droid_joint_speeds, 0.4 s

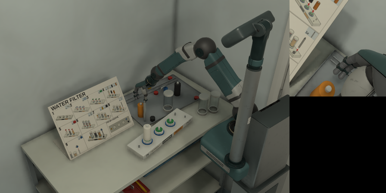R joints -15 38 100 9 13, 637 177 125, -9 12 -99, 99 7 -9, 52, tips 15 14 124, 24 80 125, 6 80 125. Torso joints 691. Base. Camera -696 1084 1378, 65 -46 -61, -58 -81 -1

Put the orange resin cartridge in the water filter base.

[0.00, 0.13, 0.00, -0.13, 0.00, 0.46, 0.000, 0.000, 0.000, 0.000, 0.000, 0.000, 0.000, 0.000, 0.000, 0.000, 0.000, 0.000, 0.000]
